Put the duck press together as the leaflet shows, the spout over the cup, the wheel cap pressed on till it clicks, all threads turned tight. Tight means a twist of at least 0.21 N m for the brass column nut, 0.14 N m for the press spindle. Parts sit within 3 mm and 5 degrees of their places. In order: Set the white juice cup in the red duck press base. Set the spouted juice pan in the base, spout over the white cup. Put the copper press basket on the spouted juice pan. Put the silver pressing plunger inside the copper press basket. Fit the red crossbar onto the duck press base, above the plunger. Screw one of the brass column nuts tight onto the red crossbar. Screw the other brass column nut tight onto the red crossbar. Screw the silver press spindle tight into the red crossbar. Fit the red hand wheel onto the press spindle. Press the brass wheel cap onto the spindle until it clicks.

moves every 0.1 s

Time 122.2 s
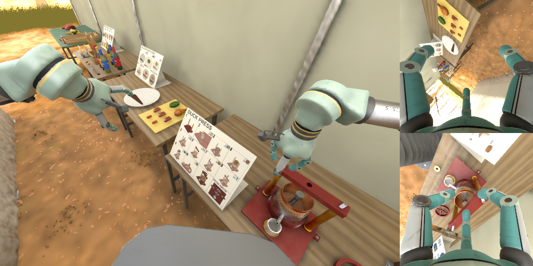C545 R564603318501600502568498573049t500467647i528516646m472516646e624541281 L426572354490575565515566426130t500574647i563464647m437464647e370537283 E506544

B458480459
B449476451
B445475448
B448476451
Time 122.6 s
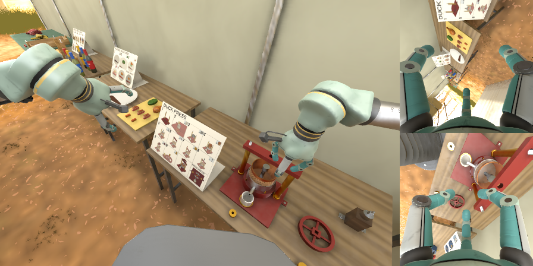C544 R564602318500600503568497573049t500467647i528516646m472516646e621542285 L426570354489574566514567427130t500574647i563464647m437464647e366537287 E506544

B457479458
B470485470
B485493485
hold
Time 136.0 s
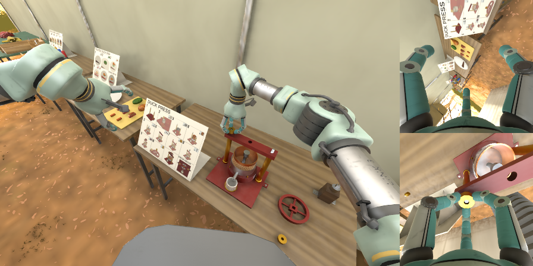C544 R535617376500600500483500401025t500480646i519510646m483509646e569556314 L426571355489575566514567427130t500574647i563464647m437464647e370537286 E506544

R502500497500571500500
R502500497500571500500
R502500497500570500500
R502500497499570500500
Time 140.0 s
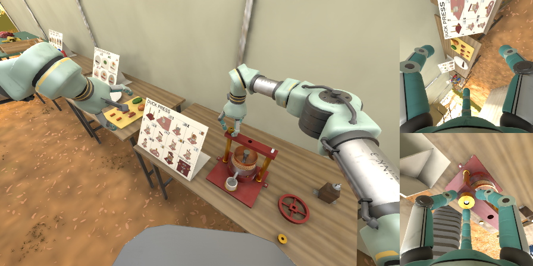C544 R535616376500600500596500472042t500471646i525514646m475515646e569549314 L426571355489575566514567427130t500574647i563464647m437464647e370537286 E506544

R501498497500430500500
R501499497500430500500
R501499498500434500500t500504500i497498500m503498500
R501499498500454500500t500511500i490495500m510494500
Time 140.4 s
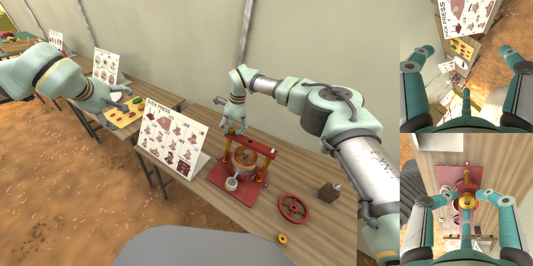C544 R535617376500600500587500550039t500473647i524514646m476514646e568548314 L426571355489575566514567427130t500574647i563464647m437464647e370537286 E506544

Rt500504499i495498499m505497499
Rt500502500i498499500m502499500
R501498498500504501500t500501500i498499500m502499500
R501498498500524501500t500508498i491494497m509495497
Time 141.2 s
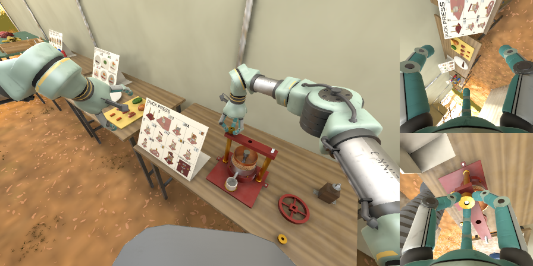C544 R535617376500600500600500491025t500480646i519510646m483511646e568548314 L426571355489575566514567427130t500574647i563464647m437464647e370537285 E506544

R501498497500570500500t500510496i485494493m512490494
R501499497500570500500t500509496i486494493m511491494
R501499497500570500500t500510496i485494493m512491494
R501499497500570500500t500512495i483493492m514490492
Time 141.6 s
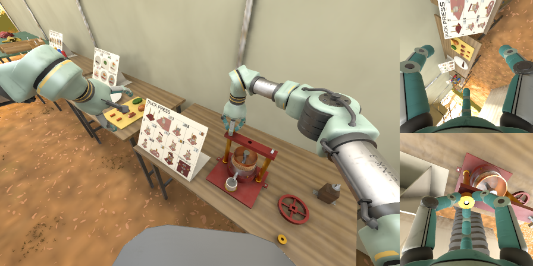C544 R535617376500600500561500421025t500480646i519510646m482511646e569551314 L426572355489575566514567427130t500574647i563464647m437464647e370538285 E506544

R501499497500570500500t500510496i485494494m512491494
R501499497500570500500t500512494i483493492m514490492
R501498497500570500500t500513494i482492491m515489491
R501498497500570500500t500514493i481492490m516489490
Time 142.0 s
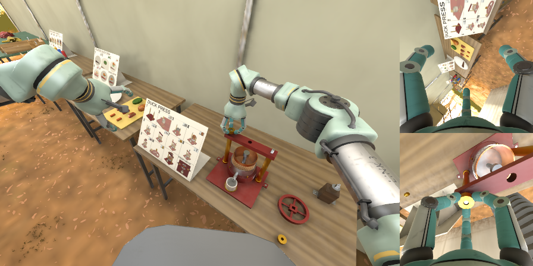C544 R535617376500600500483500401025t500480646i518510646m482510646e569553314 L426572355489575566514567427130t500574647i563464647m437464647e370538285 E506544

R500498497500570500500
R500499497500570500500t500512495i485493493m514491493e493511501
R500498497500570500500t500510496i489494494m511492494
R501498497500570500500t500511496i488493494m512491494
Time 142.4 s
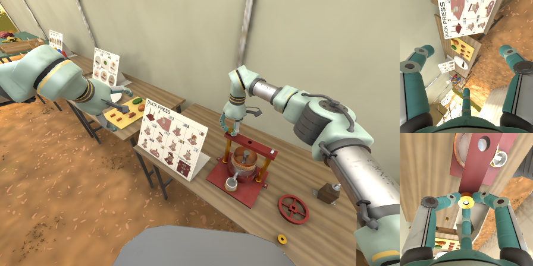C544 R535618376500600500416500446025t500479646i517511646m482510646e569556314 L426572355489575566514567427130t500574647i563464647m437464647e370538285 E506544

R501499497500570500500t500513495i486492493m514490493
R501499497500570500500t500514493i485491492m516489491
R501499497500570500500t500515493i484490491m517489490
R501499497500570500500
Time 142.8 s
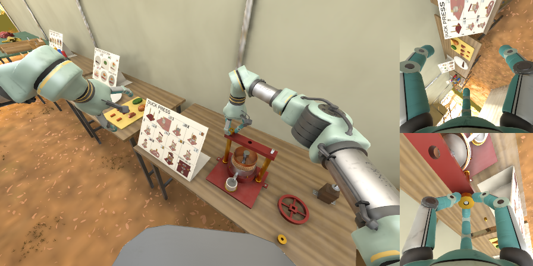C544 R535618376500600500403500525025t500480646i517511646m482510646e569558313 L426572355489575566514567427130t500574647i563464647m437464647e370538285 E506544

R501498497500570501500
R501498497500570500500
R501498497500568500500
R501499497500562500500
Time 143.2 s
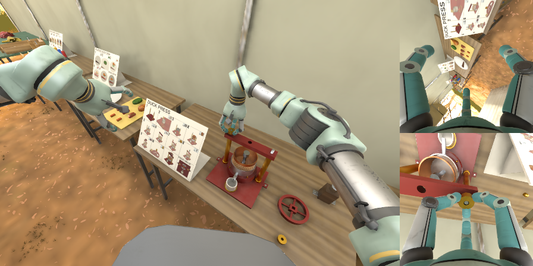C544 R535618376500600500452500588025t500480646i517511646m482511646e568561313 L426572355489575566514566427130t500574647i563464647m437464647e370538285 E506544

R501499497500556500500
R501498497500547500500t500510496i489492495m512491494e491514499
R501498497500530500500t500503499i497497499m504497499
Rt500499500i501500500m499500500
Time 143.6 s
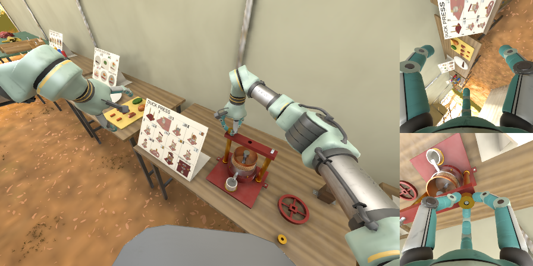C544 R535617376500600500500500600026t500480646i518512646m482511647e567564313 L426572355489575566514566427130t500574647i563464647m437464647e370538285 E506544

Rt500497500i502501500m498501500
Rt500496500i502501500m497501500
R501499498t500495500i503502500m496501500
Rt500494500i505502499m495502499
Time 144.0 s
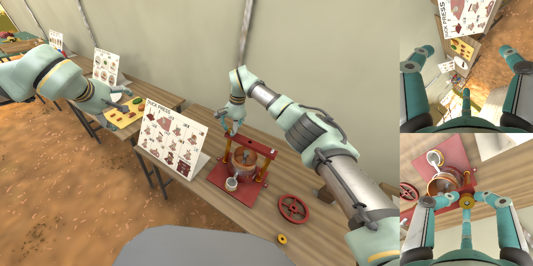C544 R535617376500600499501501600034t500475646i521514646m478513647e567565313 L426571355489575566514567427130t500574647i563464647m437464647e370538286 E506544

Ri504501500m496501500
hold
R501499498501495500500
R501498498501475500500i501500500
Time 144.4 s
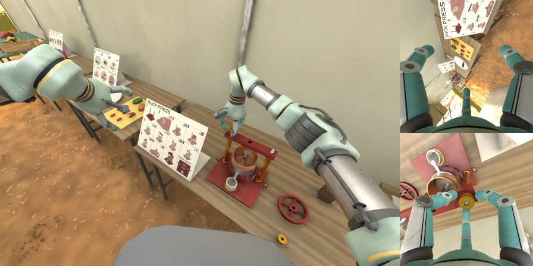C544 R535618376500600500498500600041t500472646i524514646m475514647e567565313 L426571355489575566514567427130t500574647i563464647m437464647e370538286 E506544

R501498498500453500500
R501498498500437500500
R501498498500431500500
R501499498500430501500
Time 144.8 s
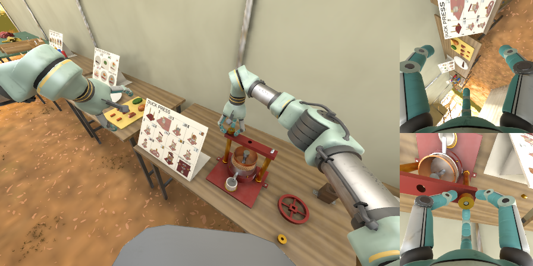C544 R534618376500600500433500574041t500472646i525514646m475514647e568562313 L426571355489575566514567427130t500574647i563464647m437464647e370538286 E506544

R501498498500430500500
R502498498500430500500
R501499498500430500500
R501499498500430500500
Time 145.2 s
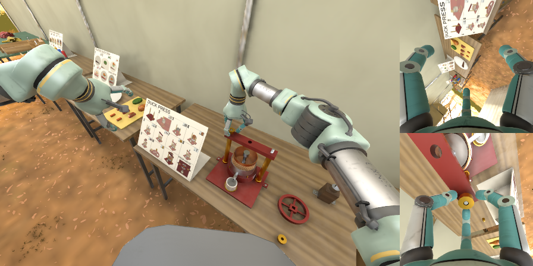C544 R535617376500600500400500501041t500472646i525514646m475514647e569558314 L426571355489575566514567427130t500574647i563464647m437464647e370538286 E506544

R501499498500430500500
R501498498500430500500
R501498498500430500500
R501498498500430500500
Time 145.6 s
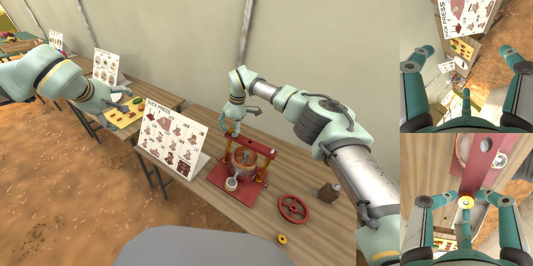C544 R535618376500600500432500427041t500472646i525514646m475514647e569555314 L426571355489575566514567427130t500574647i563464647m437464647e370538286 E506544

R501499497500430500500
R501498498500430500500
R501499498500431500500
R501499498500431500500
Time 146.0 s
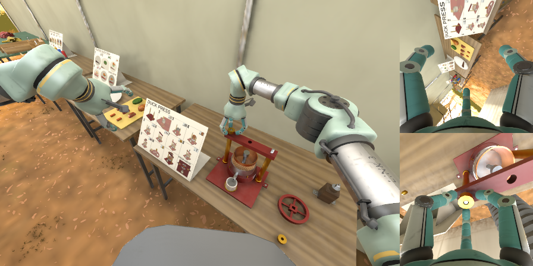C544 R535618376501600500508500400041t500472646i525514646m475514647e569553314 L426571355489575566514567427130t500574647i563464647m437464647e370538286 E506544

R501499498500430500500
R501498498500430500500
R501498498500430500500
R501498498500430500500
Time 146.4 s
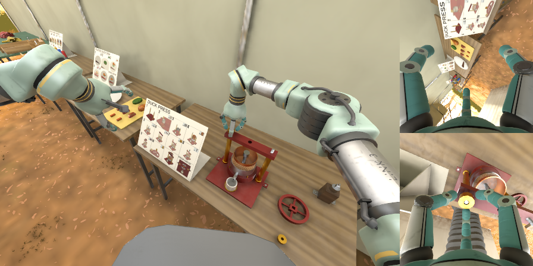C544 R535617376501600500579500438041t500472646i525514646m475514647e569551314 L426571355489575566514567427130t500574647i563464647m437464647e370538286 E506544

R501499497500430500500
R501499498500430500500
R501499497500430500500
R501498498500430500500e494501502
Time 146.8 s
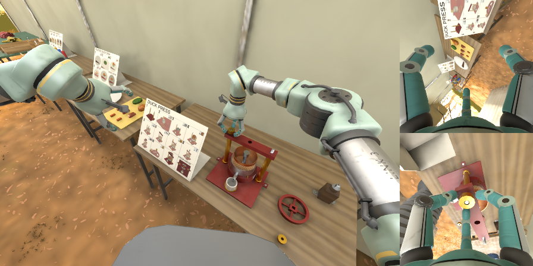C544 R535618376500600501599499516041t500472646i525514646m475514647e569549314 L426571355489575566514567427130t500574647i563464647m437464647e370538286 E506544

R501498498500435500500t500504501i496498501m505498500
R502499498499456500500t500508501i493496501m507496500
Rt500504499i494497498m507497498
R501498498t500503500i497498500m503498500
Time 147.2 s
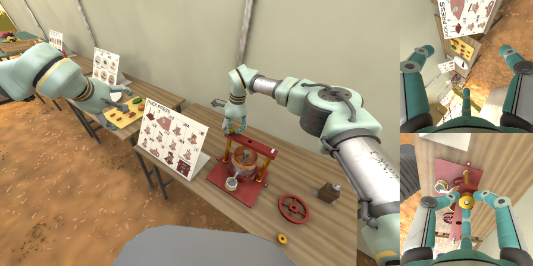C544 R535617376500600500579500561029t500477646i520512646m480511646e568548314 L426571355489575566514567427130t500574647i563464647m437464647e370537286 E506544

R501498498500505500500t500502499i497498499m502499499
R500499497501526500500t500508497i490494496m509495496
R501499497501548500500t500513495i483490492m516491492
R501499497501564500500i483491491m516490492
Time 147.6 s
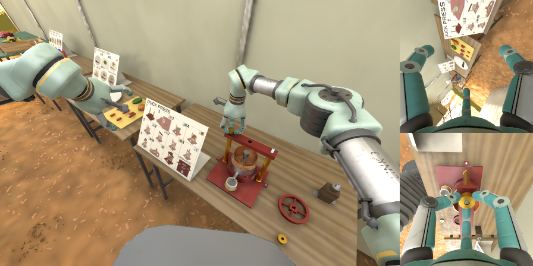C544 R535617376501600500595499531025t500480646i519510646m483510646e569548314 L426571355489575566514567427130t500574647i563464647m437464647e370537286 E506544

R501498498500569501500t500511495i482491491
R501499498500570501500t500512495
R501499498500570500500
R501499498500570500500i481491491m515491492
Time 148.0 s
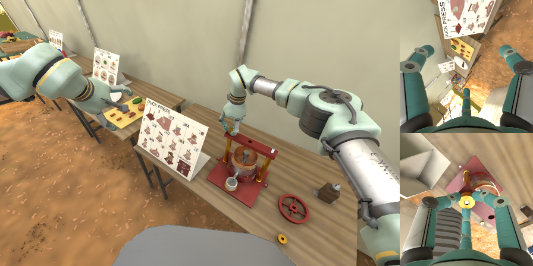C544 R535617376500600500587500451025t500480646i519510646m483510646e569549314 L426571355489575566514567427130t500574647i563464647m437464647e370537286 E506544

R501499498500570500500
R501498497500570500500e496510501 Le501500502
R501498497500570500500i481491490m516491492
R501499497500570500500t500513494
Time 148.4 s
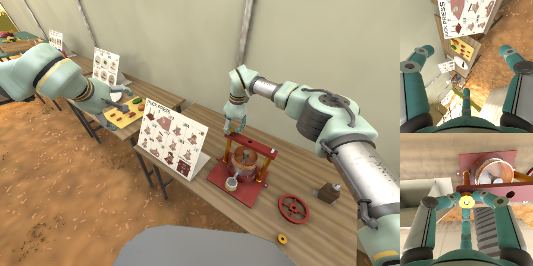C544 R535617376500600500523500403025t500480646i519510646m482510646e569552314 L426571355489575566514567427130t500574647i563464647m437464647e370537285 E506544

R501499497500570500500i480491489m517491491
R501499497500570500500
R501499497500570500500
R501499497500571500500
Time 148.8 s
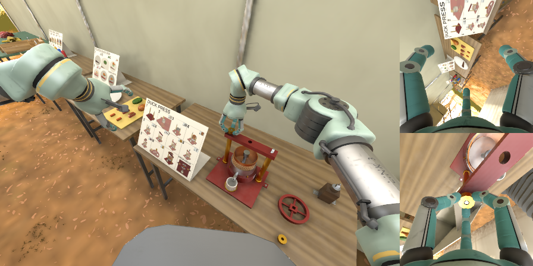C544 R535617376500600500444500417024t500480646i518510646m482509646e569554314 L426571355489575566514567427130t500574647i563464647m437464647e370537285 E506544

R501499496500570500500
R501498496500570500500
R501499496500570500500
R501499497500570500500
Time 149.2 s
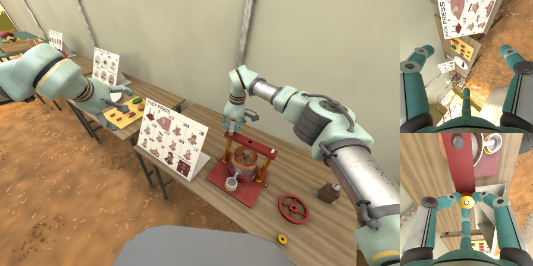C545 R535617376500600500401500485024t500480646i518510646m482509646e569556313 L426571355489575566514566427130t500574647i563464647m437464647e370537285 E506544

R500499496500570501500e494513500
R500498497500570501500
R500498497500570501500
R500499497500570500500t500514494m518492491
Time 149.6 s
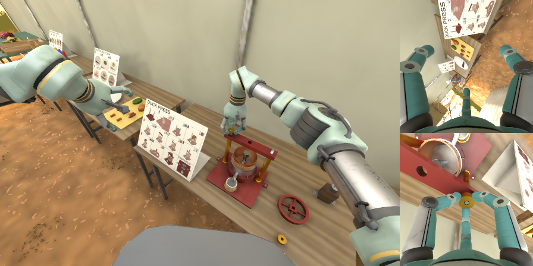C544 R535618376500600500422500563024t500480646i518510646m482509646e569560313 L426572355489575566514567427130t500574647i563464647m437464647e370538285 E506544

R500499497500569500500
R500498497500562500500t500509496i487494493m513496494
R500498497500554500500t500510495i485493492m514494493
R500498498500545500500t500508497i488494495m511495496e491512499
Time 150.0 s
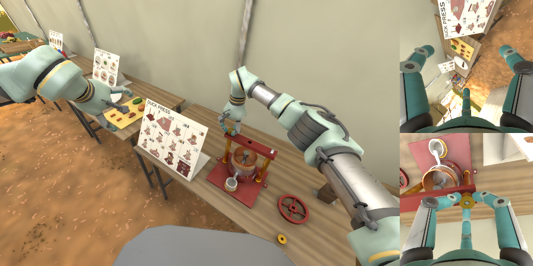C544 R535618376500600500483500598025t500481646i518511646m482511646e568563313 L426572355489575566514567427130t500574647i563464647m437464647e369538286 E506544

R500498498500529500500t500502499i496498499m503498499
Rt500499500i501500500m499500500
Rt500498500i502501500m498501500
Rt500497500i502501500m498501500
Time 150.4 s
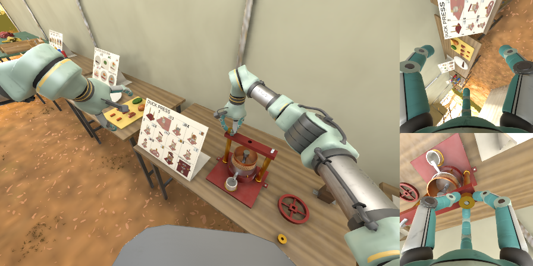C544 R535617376500600500501500600029t500478646i520511647m479512647e567565313 L426571355489575566514567427130t500574647i563464647m437464647e370538286 E506544

R501499498t500496500i504502500m497501500
Rt500494500i505503500m495503500
hold
Rm498502500
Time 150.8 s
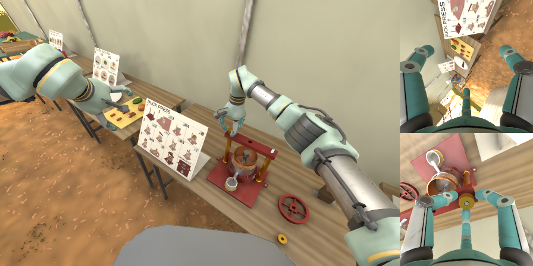C544 R535618376500600500501500600040t500472646i524514647m475514647e567565313 L426571355489575566514567427130t500574647i563464647m437464647e370537286 E506544

R501499498500494501500t500498501
R501499498500474501500
R501499498500453500500
R501498498500437500500
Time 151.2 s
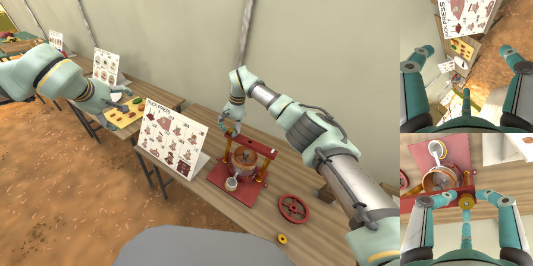C544 R534618376500600500468500595042t500471647i525514647m475515647e568564313 L426571355489575566514567427130t500574647i563464647m437464647e370537286 E506544

R501498498501432500500
R502498498500430500500
R502499498500430500500
R501498498500430500500
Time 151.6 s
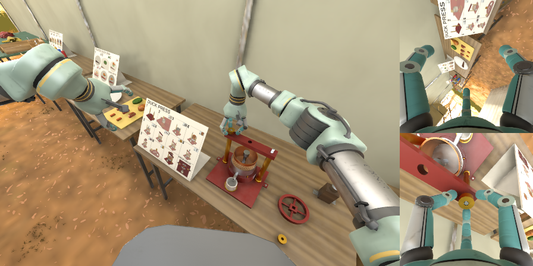C544 R535618376500600500409500541042t500471647i525514647m475515647e568560313 L426571355489575566514567427130t500574647i563464647m437464647e370537286 E506544

R500498498500430501500
R501498498500430500500
R501498498500430500500
R501499498500430500500
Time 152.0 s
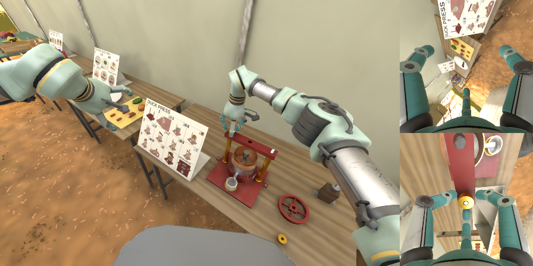C544 R535618376500600500408500460042t500471647i525514647m475515647e569557314 L426571355489575566514567427130t500574647i563464647m437464647e370537286 E506544

R501498498500430500500
R501499498500430500500
R501499497500431500500
R501499498500431500500
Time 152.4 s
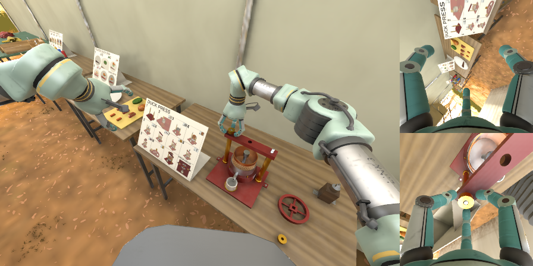C544 R535618376501600500467500406042t500471647i525514647m475515647e569554314 L426571355489575566514567427130t500574647i563464647m437464647e370537286 E506544

R501498498500430500500
R501499498500430500500
R501498497500430500500
R501498498500430500500
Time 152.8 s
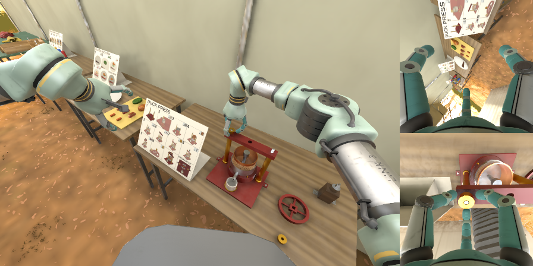C544 R535618376501600500547500412042t500471647i525514647m475515647e569552314 L426571355489575566514567427130t500574647i563464647m437464647e370537286 E506544

R501498498500430500500
R501499498500430500500
R501499497500430500500
R501499498500430501500
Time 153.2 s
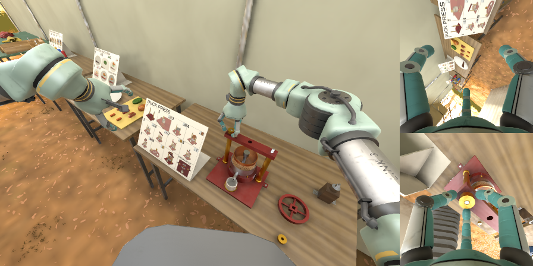C544 R535618376501600501597500475042t500471647i525514647m475515647e569550314 L426571355489575566514567427130t500574647i563464647m437464647e370537286 E506544

R502499498499430500500
R501498498500430500500
R501498498500435500500t500506500i496498500m504497500
R501498498500456500500t500507500i495497500m505497500
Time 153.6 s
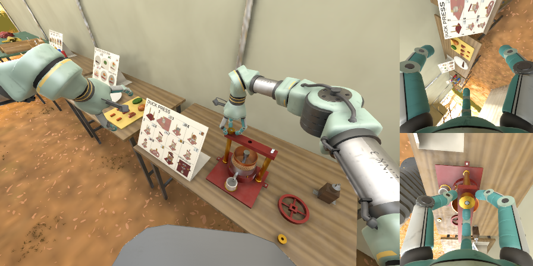C544 R535618376500600500585500552038t500474647i524514647m477514647e568548314 L426571355489575566514567427130t500574647i563464647m437464647e370537286 E506544

Rt500506498i493496498m506496498
Rt500504500i497498500m503498500
R501499498500505500500t500505500i496498500m504498500
R501499497500526500500t500499501i501501501e497507500
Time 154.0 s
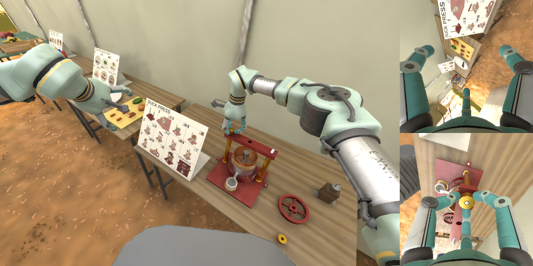C544 R535617376500600500581500558028t500479647i519511647m481511647e568548314 L426571355489575566514567427130t500574647i563464647m437464647e370537286 E506544

R501499498500548500500t500501500i499500500m501500500
R502500498500564500500t500507496i492496496m507495496
R501499498500569500500t500513494i484491492m514491492
R501498497501570500500t500516493i481489490m518488490
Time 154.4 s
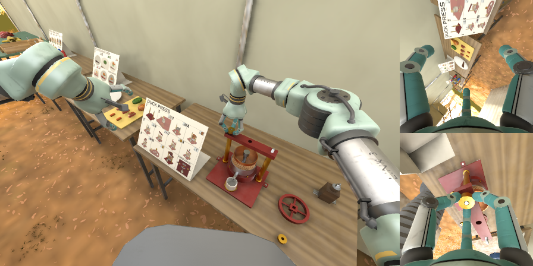C544 R535617376500600500600500491025t500480646i518511646m483511646e568549314 L426571355489575566514567427130t500574647i563464647m437464647e370537286 E506544

R501498497501570500500t500513494i485491492m514490492
R501498497501570500500
R501498497500570500500i485491492m514490492
R501498498500570500500t500514494i484491492m514489492
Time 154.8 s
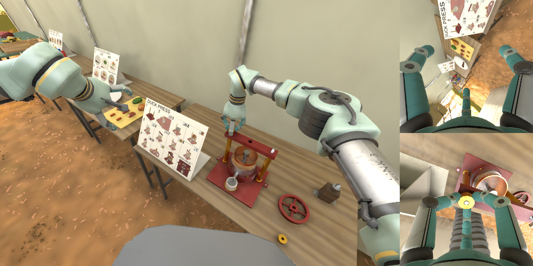C544 R535617376500600500560500420025t500480646i518510646m483511646e569550314 L426571355489575566514567427130t500574647i563464647m437464647e370537285 E506544

R501498498500570500500e494510501 Le500501502
R501498497500570500500t500515493i483491491m515488491
R501498497500570500500
R501498497500570500500
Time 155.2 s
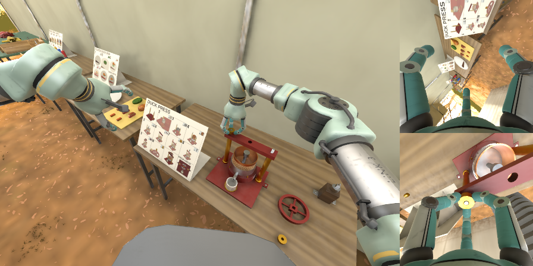C544 R535618376500600500482500402025t500480646i518510646m483511646e569553314 L426571355489575566514567427130t500574647i563464647m437464647e370538285 E506544

R501498497500570500500
R501498497500570500500
R501498497500570500500
R501497497500571500500
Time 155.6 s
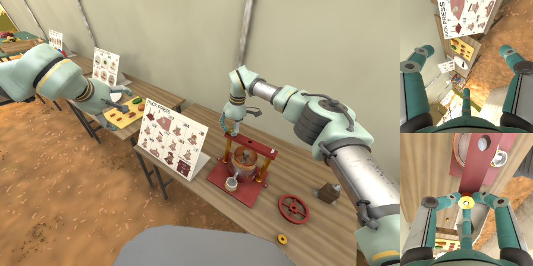C544 R535618376500600500416500446025t500480646i518511646m483511646e569555313 L426571355489575566514567427130t500574647i563464647m437464647e370538285 E506544

R501497497500571500500
R501497497500570500500
R501497497500570500500e493512500
R501497497500570500500
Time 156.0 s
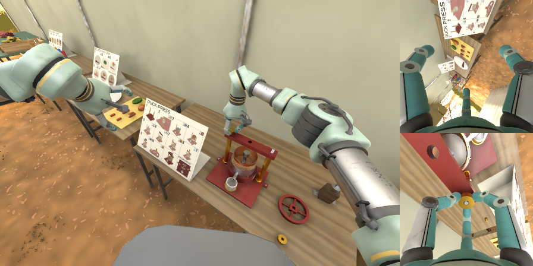C545 R535618376500600500403500526025t500480646i518510646m483512646e569558313 L426571355489575566514566427130t500574647i563464647m437464647e370538285 E506544

R501498496500570500500
R500497496500570500500m514486490
R500497496500565500500m513484490
R500497497500546500500i481493491m512482490
